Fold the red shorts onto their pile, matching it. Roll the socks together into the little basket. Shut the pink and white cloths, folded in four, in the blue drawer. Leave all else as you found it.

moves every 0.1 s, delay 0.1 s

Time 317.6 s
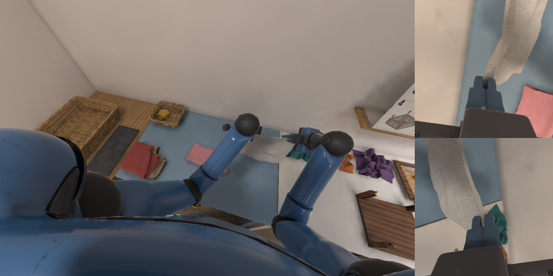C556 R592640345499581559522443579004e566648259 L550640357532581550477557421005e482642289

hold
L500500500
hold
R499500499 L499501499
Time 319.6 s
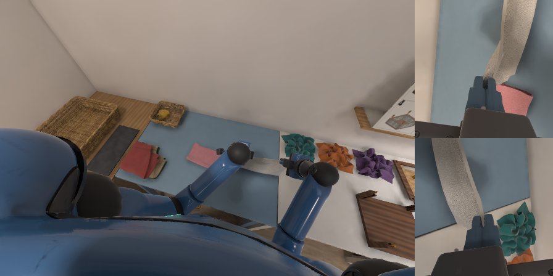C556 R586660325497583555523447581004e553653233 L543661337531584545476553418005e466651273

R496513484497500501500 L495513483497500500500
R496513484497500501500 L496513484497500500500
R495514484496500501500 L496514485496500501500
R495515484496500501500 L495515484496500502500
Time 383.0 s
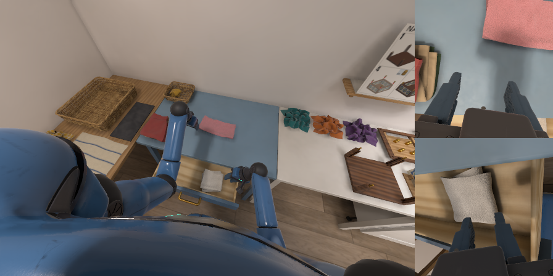C556 R529707322453587514584549476030e553653234 L477669388512593536591503460062e456646295

hold
hold
R500499500 L500501500
Re500504501 L500503500e500504500
R500499500e500508501 L500507500e500508500
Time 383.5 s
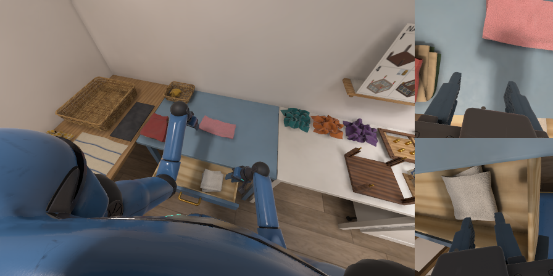C556 R529706322453587513584548476030e553653234 L477669388512593536591503460062e456646295

Re500512501 L500511500e500512500
Re500515501 L500514500e500515500
R500499500e500517502 L500516500e500517500
Re500519502 L500517500e500518500
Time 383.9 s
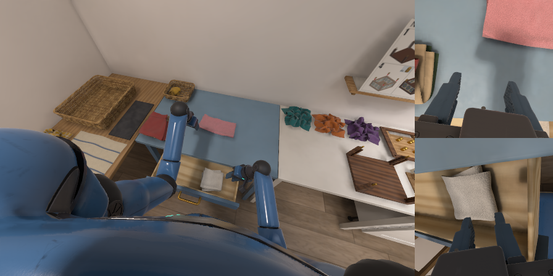C556 R529701322454587514584548476030e553653234 L477669388512593536591503460062e456646295

Re500519503 L500518500e500519500
Re500520504 L500519500e500520500
R500500500e500518504 L500518500e500518500
Re500516504 L500516500e500516500
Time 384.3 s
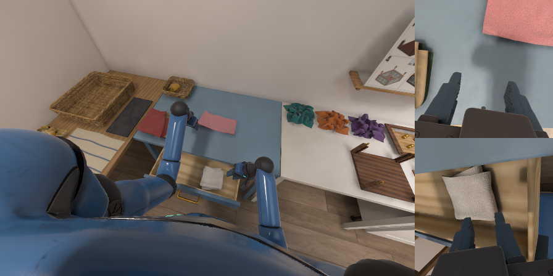C556 R529692322454588514584548476030e553653235 L477669388512593536591503460062e456646295

Re500513503 L500513500e500513500
Re500510503 L500509500e500510500
R500501500 L500505499e500506500
hold
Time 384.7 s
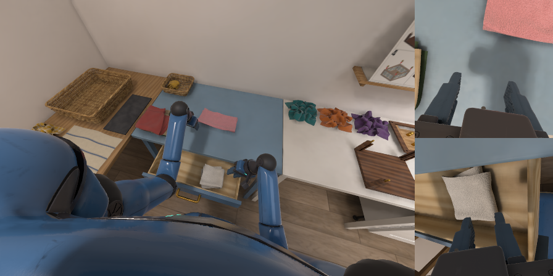C556 R529686322454587514584548476030e553653236 L477669388512593536591503460062e456646295

L500501500
hold
L500500500
hold
L502500501
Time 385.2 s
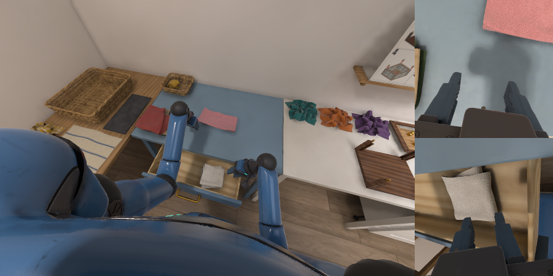C556 R529686322453587514584548476030e553653236 L477669388512593536591503460062e456646295

L511501507498499500500
L522502513497498501500
R500500500 L531502519496498501500
L536503523495498501500
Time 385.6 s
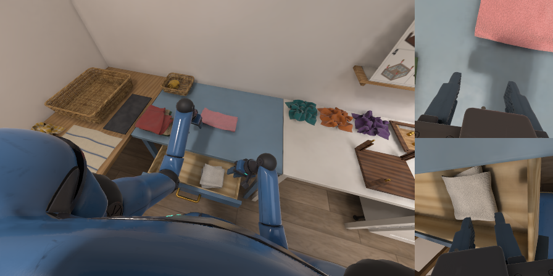C556 R529686322454588514584548476030e554653237 L484670392511594533592503461062e458644299

L539503525494498501500
L540503524494497501500
L538503523494497501500
L534504522495498501500
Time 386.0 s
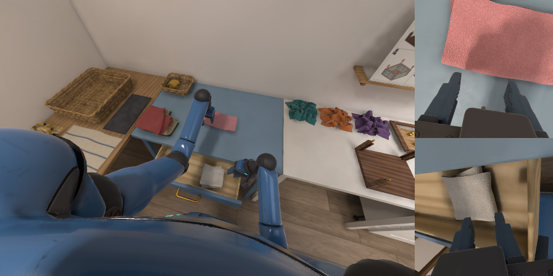C556 R529686322454588514584548476030e553653236 L501672402508597524594501465062e468635313

L528506518496499500500
L522508515496499500500
L518511513497499501500
L515512510497499501500
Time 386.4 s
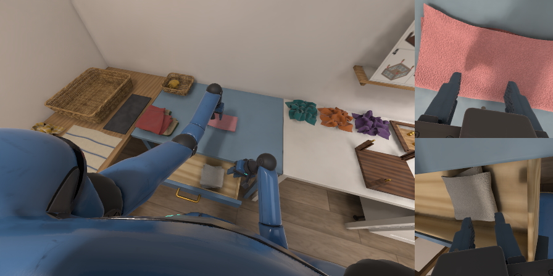C556 R529686322453587514584548476030e553653236 L512675410506598517594500467062e476621325

L509514506
L505514504
L502513501500500500500
L500511500
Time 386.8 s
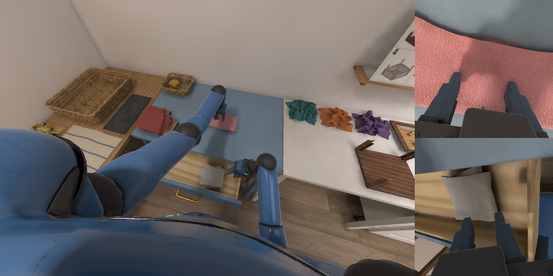C556 R529686322453587514584548476030e553653236 L516681413505599515594500467062e481612331

L500508500
L500506500
L500504500
L500503500
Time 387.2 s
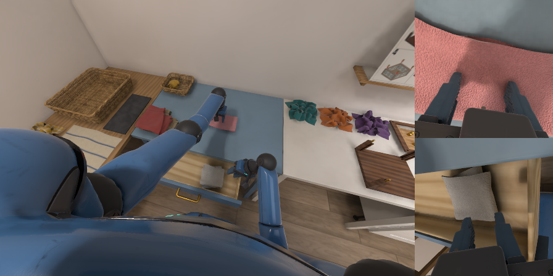C556 R529686322453587514584548476030e553653236 L516685413505599515594500467062e481609333

hold
hold
L500502500500500500494
hold
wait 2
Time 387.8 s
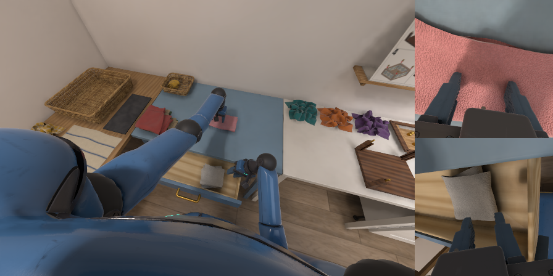C556 R529686322453587514584548476030e553653237 L516685413505599515594500467062e481609333

L500502500500500500495
hold
hold
hold
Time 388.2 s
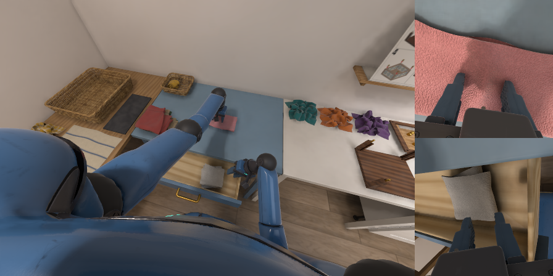C556 R529686322453587514584548476030e553653237 L516685413505599515594500467052e481609333

L500502499500500500494
hold
L499502499500500500495
hold
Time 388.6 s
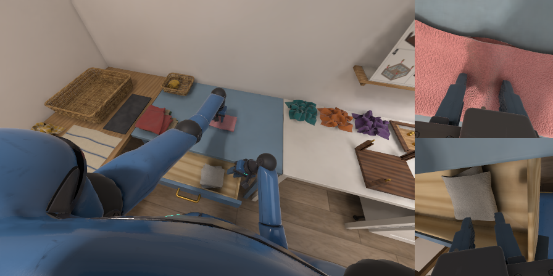C556 R529686322453587514584548476030e553653236 L517685413505599515594500467042e481609333

hold
hold
L499502499499500500494
hold
L500502500500500500496
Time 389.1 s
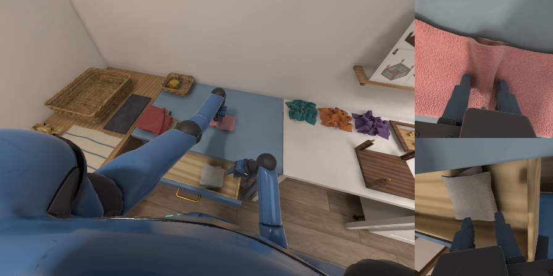C556 R529686322453587514584548476030e553653237 L516685413505599515594500467036e481609333

hold
hold
L499502499
L499502499500500501494
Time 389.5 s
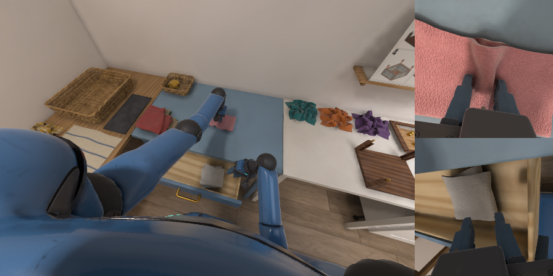C556 R529686322453587514584548476030e553653237 L517685413505599515594500467032e481609333

hold
L500502499499500500495
hold
hold
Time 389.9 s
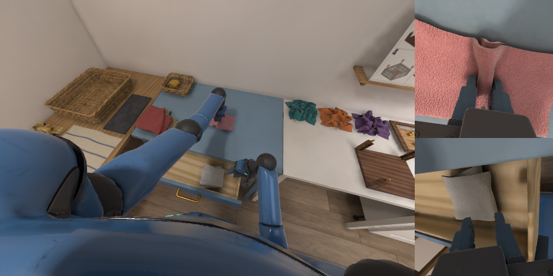C556 R529686322453587514584548476030e553653237 L516685413505599515594500467022e481609333

L500502500500500500494
hold
L500502499500500500494
hold
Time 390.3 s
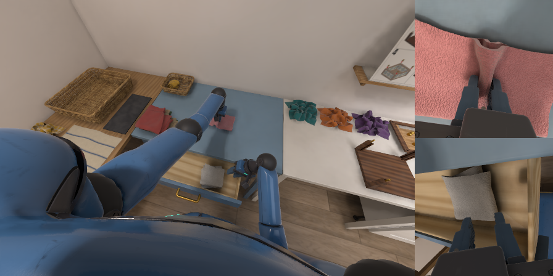C556 R529686322453587514584548476030e553653237 L517685413505599515594500467015e482608334

L499502499500500500495
hold
hold
L500502499
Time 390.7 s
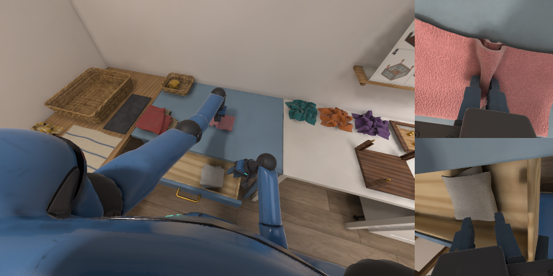C556 R529686322453587514584548476030e553653237 L516685413505599515594500467014e481609333

L500502499500500500496
L500502499500500500504
hold
L500502499499500500504
L500499499
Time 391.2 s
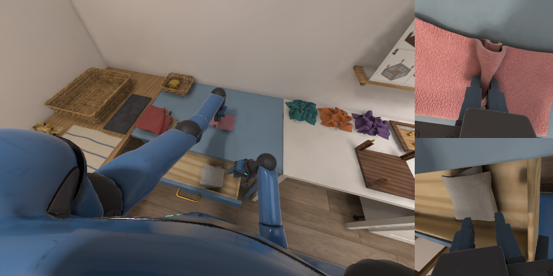C556 R529686322453587514584548476030e553653237 L517685413505599515594500467011e481610333

L499494500500500500504
L499487500
L499482499
L500479499500500500504
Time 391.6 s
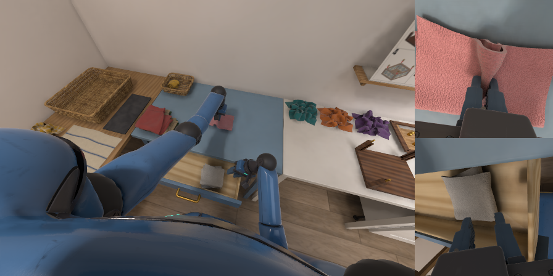C556 R529686322453587513584548476030e553653236 L516681413505599515594500467010e481611332

L500478499
L500477498
L499476497
L498475497501500500500
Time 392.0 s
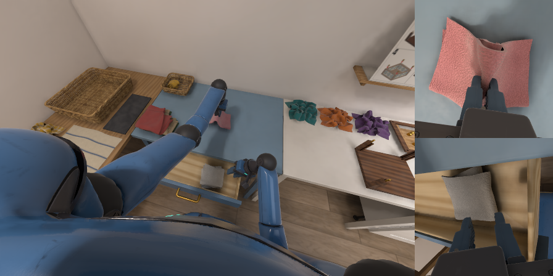C556 R529686322453587513584548476030e553653236 L516669412505599515594500467010e480614330

L498476496
L498477493501500499500
L497476490502500498500
L494478486503499497500
